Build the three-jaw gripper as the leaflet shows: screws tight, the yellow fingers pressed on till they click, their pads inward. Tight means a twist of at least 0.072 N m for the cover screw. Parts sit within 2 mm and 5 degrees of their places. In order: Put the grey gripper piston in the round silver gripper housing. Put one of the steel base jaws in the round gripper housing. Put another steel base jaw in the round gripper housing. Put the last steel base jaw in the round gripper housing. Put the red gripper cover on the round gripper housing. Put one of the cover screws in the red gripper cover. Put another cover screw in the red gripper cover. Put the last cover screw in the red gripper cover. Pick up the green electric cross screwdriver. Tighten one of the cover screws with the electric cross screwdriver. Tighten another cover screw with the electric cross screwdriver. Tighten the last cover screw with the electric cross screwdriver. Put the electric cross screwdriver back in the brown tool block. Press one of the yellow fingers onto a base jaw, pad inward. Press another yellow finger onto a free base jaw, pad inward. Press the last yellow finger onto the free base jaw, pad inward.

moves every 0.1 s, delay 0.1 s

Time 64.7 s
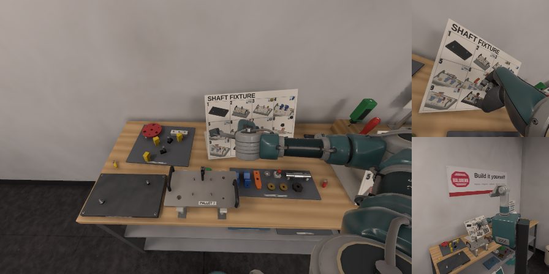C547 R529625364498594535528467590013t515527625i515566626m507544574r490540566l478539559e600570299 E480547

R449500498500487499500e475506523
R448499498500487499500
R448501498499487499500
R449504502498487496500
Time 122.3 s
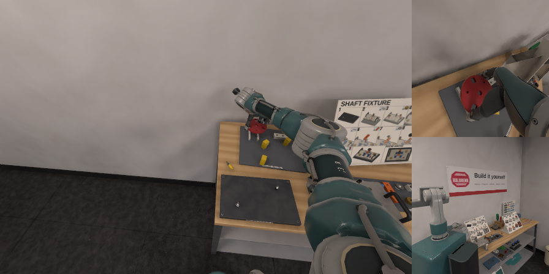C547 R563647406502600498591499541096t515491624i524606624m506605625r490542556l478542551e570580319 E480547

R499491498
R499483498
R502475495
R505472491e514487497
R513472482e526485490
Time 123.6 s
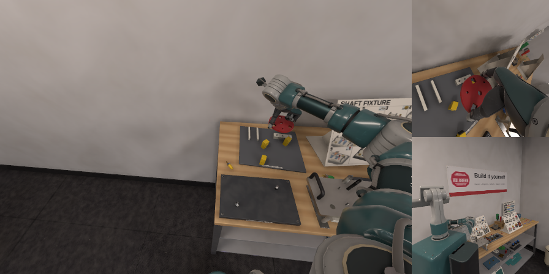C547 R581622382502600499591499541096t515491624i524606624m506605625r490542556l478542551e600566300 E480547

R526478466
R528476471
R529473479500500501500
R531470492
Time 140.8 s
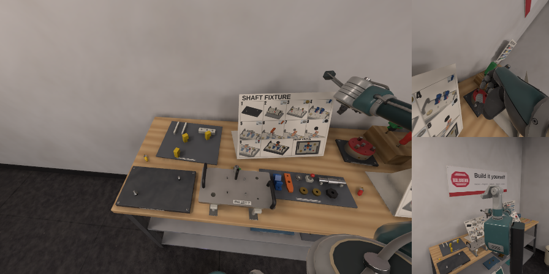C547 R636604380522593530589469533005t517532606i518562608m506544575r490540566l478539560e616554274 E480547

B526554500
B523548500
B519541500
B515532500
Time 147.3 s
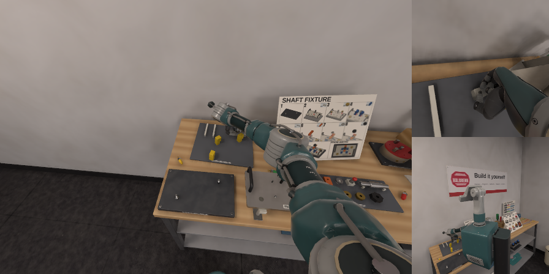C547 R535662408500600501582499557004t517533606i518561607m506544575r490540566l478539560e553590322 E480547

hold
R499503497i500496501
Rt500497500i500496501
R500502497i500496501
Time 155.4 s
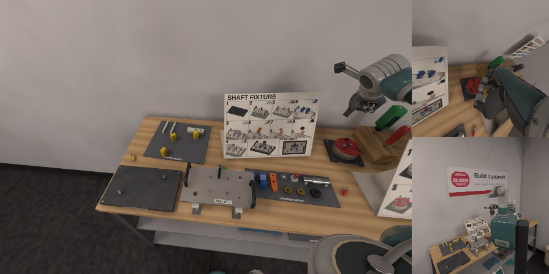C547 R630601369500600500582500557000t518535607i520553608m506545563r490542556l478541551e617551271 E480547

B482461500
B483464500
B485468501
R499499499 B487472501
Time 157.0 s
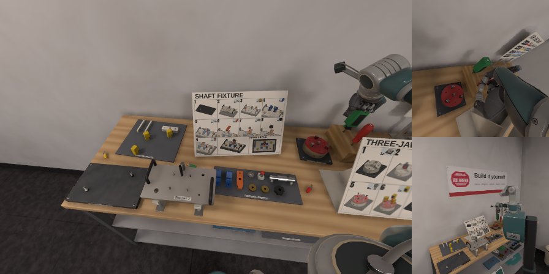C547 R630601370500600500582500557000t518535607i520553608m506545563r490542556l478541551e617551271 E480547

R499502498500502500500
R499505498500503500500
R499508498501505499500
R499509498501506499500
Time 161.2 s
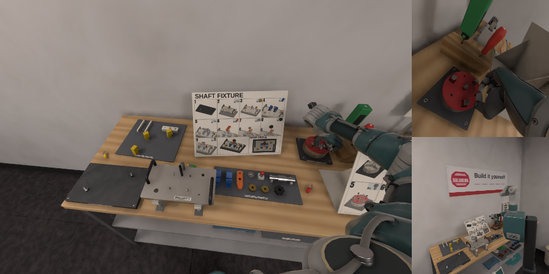C547 R630648368507600504599494486000t518534607i519553608m506545563r490542556l478541551e606572291 E480547

R497505498
R498503499
R499502499
hold
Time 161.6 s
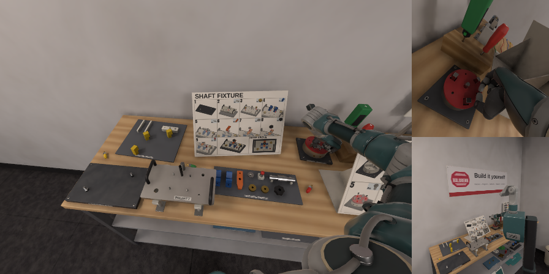C547 R629650369507600504599494486000t518534607i519553608m506545563r490542556l478541551e605573292 E480547

R499501498
hold
R500501498
R501501498
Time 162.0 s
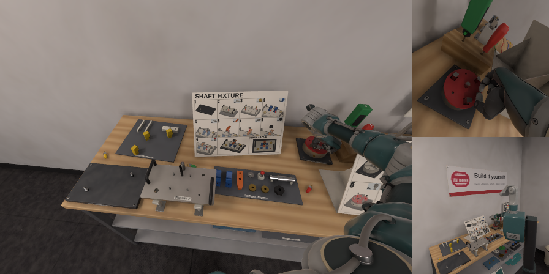C547 R629651369507600504599494486000t518534607i519553608m506545563r490542556l478541551e605573292 E480547

R501501498
R501501498
R501501498
R502501498
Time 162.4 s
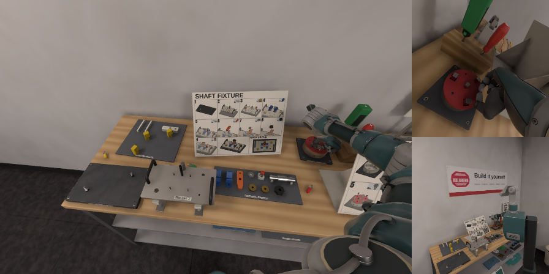C547 R630651369507600504599494486000t518535606i519554608m506545563r490542556l478541551e605573292 E480547

hold
hold
hold
hold
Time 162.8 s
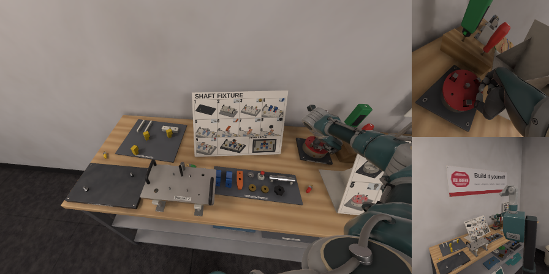C547 R630651368507600504599494486000t518535606i519554608m506545563r490542556l478541551e605573292 E480547

R498499499
hold
R498500499
hold
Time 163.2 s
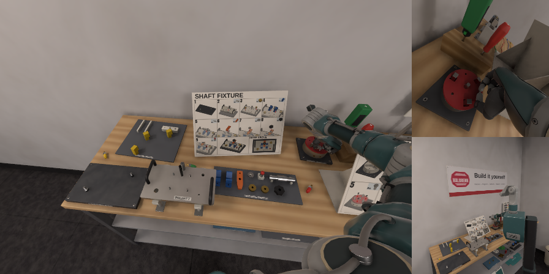C547 R630651368507600504599494486000t518535606i519554608m506545563r490542556l478541551e605573292 E480547

R499500498
hold
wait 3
R499500499
R499501499
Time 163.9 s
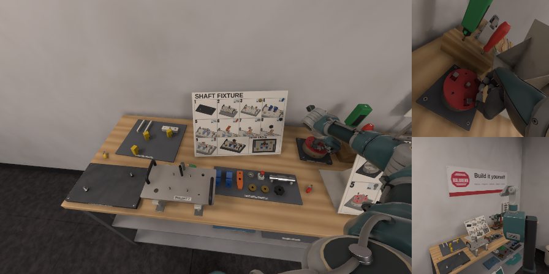C547 R630652368507600504599494486000t518535606i519554608m506545563r490542556l478541551e605573292 E480547

hold
R499500498
R499500498t500506498
R499500498
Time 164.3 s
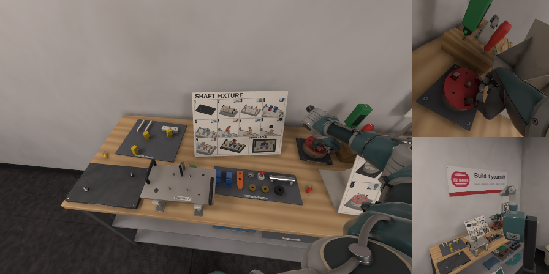C547 R630652368507600504599494486000t518535606i519554608m506545563r490542556l478541551e605574292 E480547

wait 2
Rt501504498i501495497
Rt500501499i500498499
Rt500499500i500501500
Rt500498500
Rt500497500i500503500
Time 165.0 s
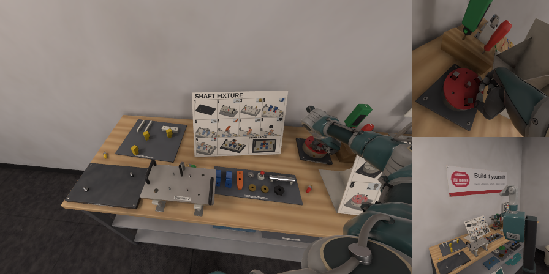C547 R630653368506600504599494486000t517535606i519554608m506545563r490542556l478541551e605574292 E480547

Rt500497500i500503500
Rt500496500i499507500m500499503r500499502l500499501
Rt500499500m500500506r501497503l501498505
Ri499504500m500500506r500498506
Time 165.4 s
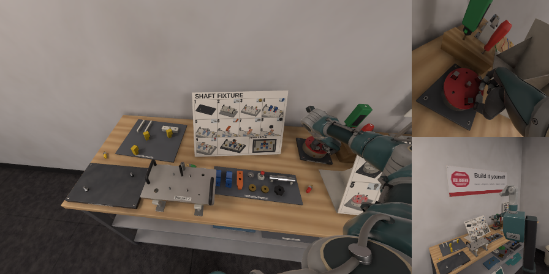C547 R630653368507600504599494486006t517531606i519559608m506544564r490542557l478541551e605574292 E480547

Rt500501500m500500506r500499504
R500498499t500501500m500499505r500500503
R500492499m500499504r500500502l500500502
R499486498m500500503r500500502
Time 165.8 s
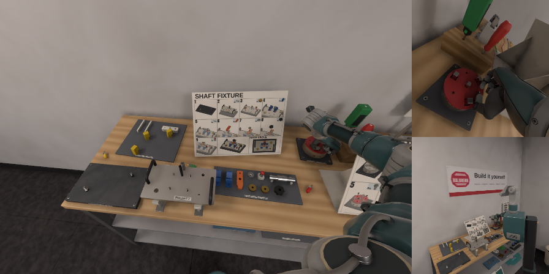C547 R630652368507600504599494486006t517532606i518562608m506544572r490540562l479539556e605574292 E480547

R499479498r500500502
R499476498r500500502l500500502
R499477498r500500502
R499481499r500500502
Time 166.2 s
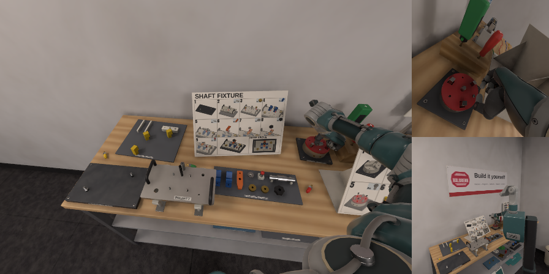C547 R630644368507600504599494486006t517532606i518562608m506544574r490540564l478539558e607571290 E480547

R499489499l501500501
hold
hold
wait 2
R499491498499497500500
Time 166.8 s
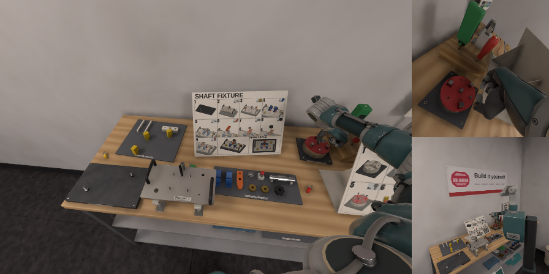C547 R630640368507600504599494486006t517532606i518562608m506544574r490540566l479539559e607569289 E480547

R499482498499493501500
R500473499499490502500
R500468499499488502500
R499461499499484502500
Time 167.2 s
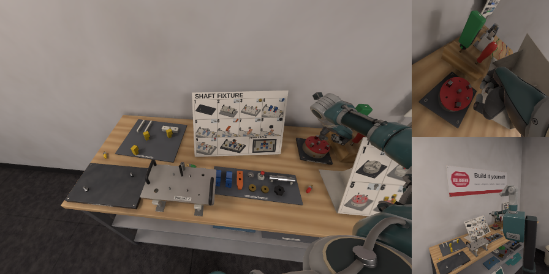C547 R630634368505600503600495494006t517532606i518562608m506544574r490540566l479539559e610565287 E480547

R499455498499481501500
R499452498501480498500
R499453497504480495500
R498456497508481491500
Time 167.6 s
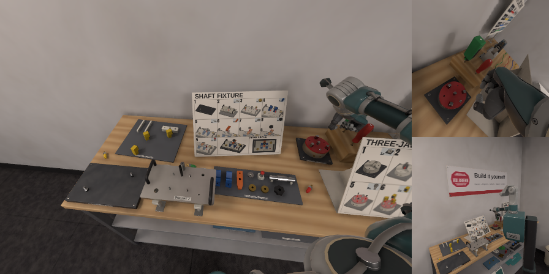C547 R630616368504600503598496520006t517532606i518562608m506544574r490540566l479539559e614557279 E480547

R498460496510483489500e509481471
R497466496510485489500
R498470497510486490500
R498476497508489492500
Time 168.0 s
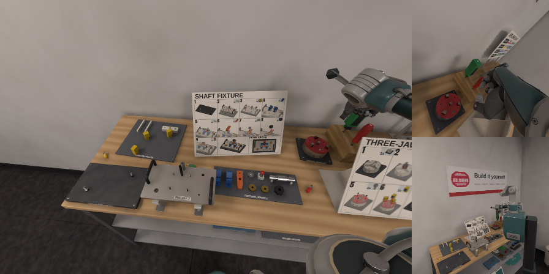C547 R630598368517597520586476544006t517532606i518562608m506544574r490540566l479539559e618546264 E480547

R498482497506492494500
R499490498503495497500
hold
hold
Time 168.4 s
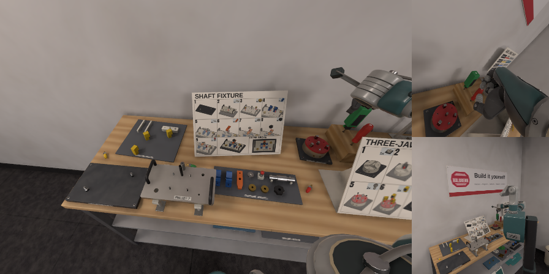C547 R630592368522593528579466551006t517532606i518562608m506544574r490540566l479539559e619544260 E480547

hold
hold
R498499499
B501502500
R499499499 B504509500
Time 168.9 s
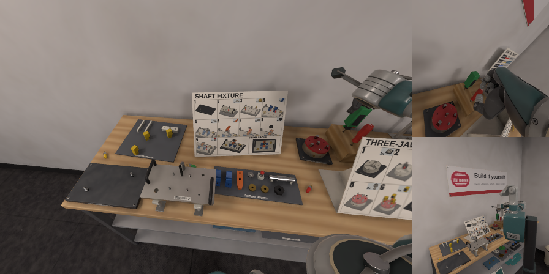C547 R630592368521593528579466551006t517532606i518562608m506544574r490540566l479539559e619544260 E480547

B509519500
B513530500
B517539500
B521547500
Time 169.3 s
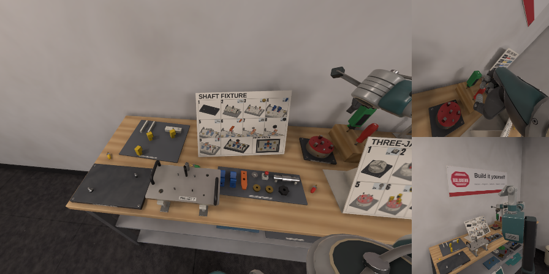C547 R629592368521594528579467551006t517532606i518562608m506544574r490540566l479539559e617544260 E480547

B524553500
B526558500
B528561499
B529563499
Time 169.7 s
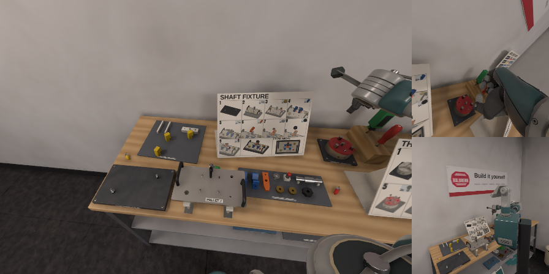C547 R629591368521593528579466551006t517532606i518562608m506544574r490540566l479539559e618544260 E480547

B528562500
B527561500
B526557500
B524552499
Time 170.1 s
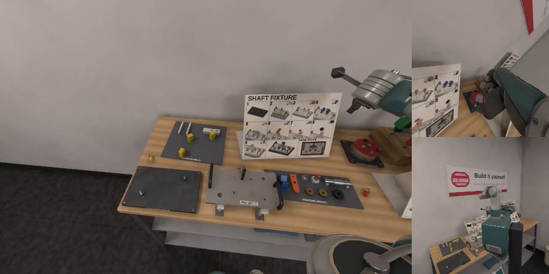C547 R630591368521593528579466551006t517532606i518562608m506544574r490540566l479539559e619544260 E480547

B520546500
B517538500
B513529500
B509520500
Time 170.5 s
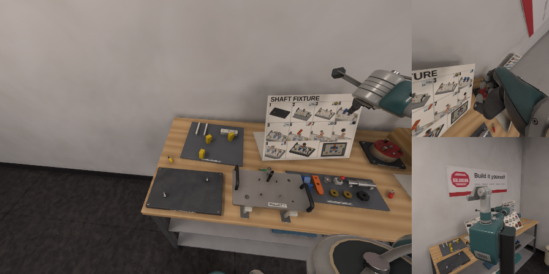C547 R631592368521594528579466551006t517532606i518562608m506544574r490540566l479539559e620544260 E480547

B504510500
hold
hold
hold
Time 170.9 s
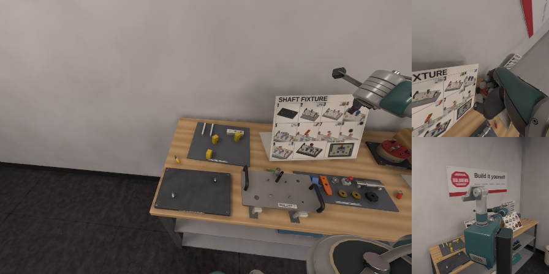C547 R631592368521594528579466551006t517532606i518562608m506544574r490540566l479539559e620544260 E480547

hold
hold
hold
hold
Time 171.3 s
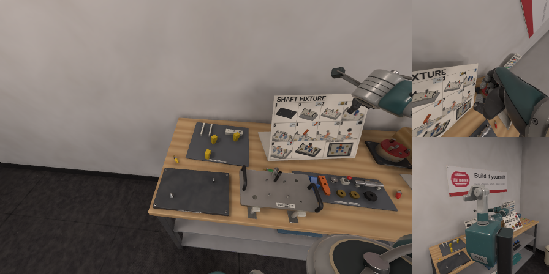C547 R630592368521594528579466551006t517532606i518562608m506544574r490540566l479539559e619544260 E480547

hold
R491501497
R482503495501500501500
R475505493
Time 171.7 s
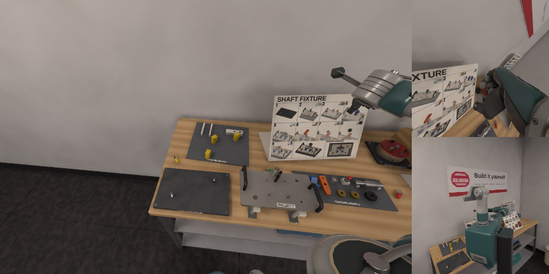C547 R629592368521594528579467551006t517532606i518562608m506544574r490540566l479539559e619544260 E480547

R471507492501500501500
R462509492501500502500
R455510492501501503500
R451509497501500503500
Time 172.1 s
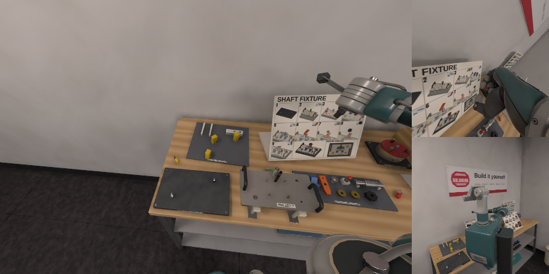C547 R614596365519593530580468550006t517532606i518562608m506544574r490540566l479539559e618545263 E480547

R451507504501500503500
R452503511501500503500
R453500516501499503500
R453499518501499504500
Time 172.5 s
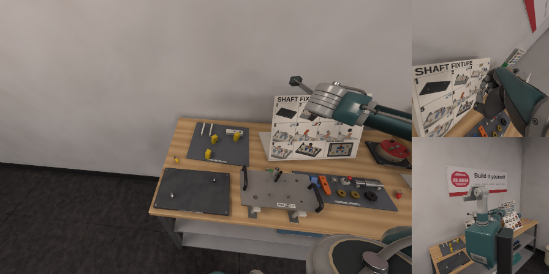C547 R596598367515594532581470550006t517532606i518562608m506544574r490540566l479539559e617551271 E480547

R454499518501499504500
R453499517501499503500
R454500517501499503500
R455503519501499503500
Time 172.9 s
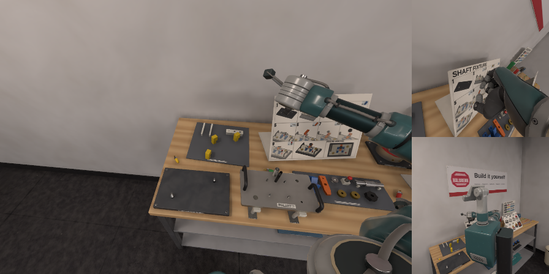C547 R577598375510594533582473550006t517532606i518562608m506544574r490540566l479539559e610562287 E480547

R457507520500499503500e473517533
R463518521497499503500
R470528522494499502500
R476536523492500502500
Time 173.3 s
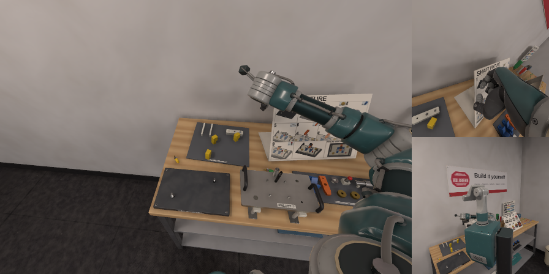C547 R559602384505595532583478552006t517532606i518562608m506544574r490540566l479539559e599570301 E480547

R479537523491500501500
R480538522491500501500
R479538522491499502500
R480539522491500502500e466513518
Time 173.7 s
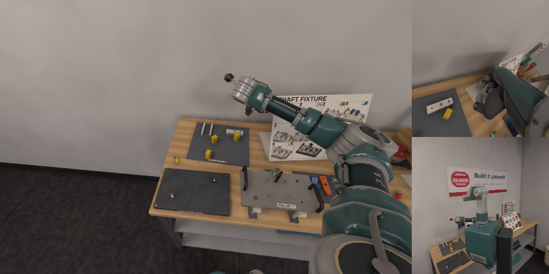C547 R550618393503598519583487554006t517532606i518562608m506544574r490540566l479539559e586578311 E480547

R480539522492500501500e463511518
R481539521493500501500e461511516
R483540519493500501500
R488541513495500501500
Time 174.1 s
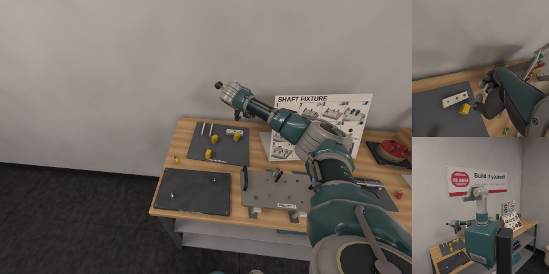C547 R541635403501600506583496556006t517532606i518562608m506544574r490540566l479539559e570583318 E480547

R493540507
R498533501500500500500
R500526499500500500500
R501519498
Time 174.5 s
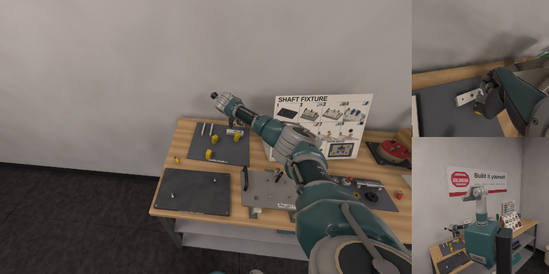C547 R538652407500600500583500556006t517532606i518562608m506544574r490540566l479539559e559589320 E480547

R500513499
R500506499
R499502498
hold
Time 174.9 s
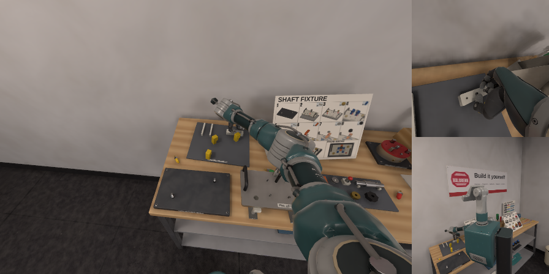C547 R538658407500600500583500556006t517532606i518562608m506544574r490540566l479539559e556591320 E480547

hold
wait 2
R499503498
R500507498
R500508498
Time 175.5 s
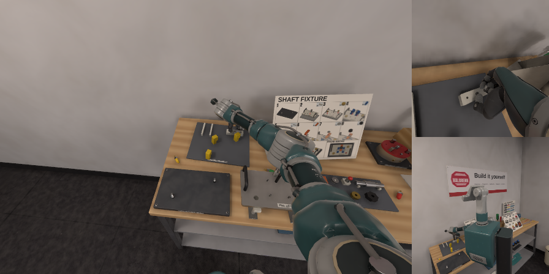C547 R538659407500600500583500556006t517532606i518562608m506544574r490540566l479539559e556592320 E480547

R499506499
R499504499
R500502498
R500502498
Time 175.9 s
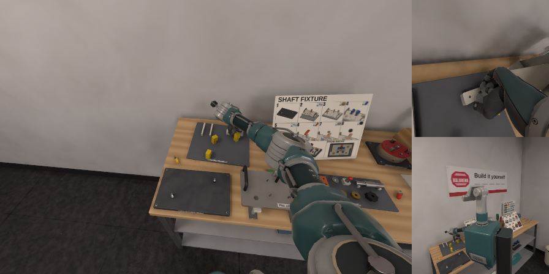C547 R538662407500600500583500556005t517532606i518562608m506544574r490540566l479539559e555593320 E480547

Ri499500500
R499503498
hold
hold
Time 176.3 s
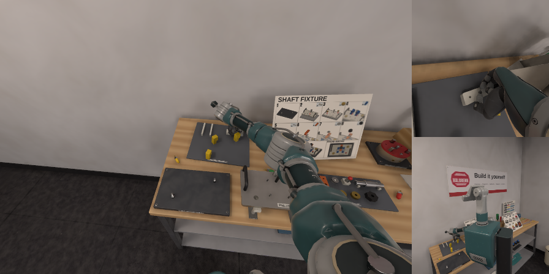C547 R538662407500600501583499556005t517532606i518561607m506544574r490540566l479539559e554593320 E480547

Rt500502501i500499501
Rt500504501i500496501
hold
Rt500503500i500496501
Ri500496501
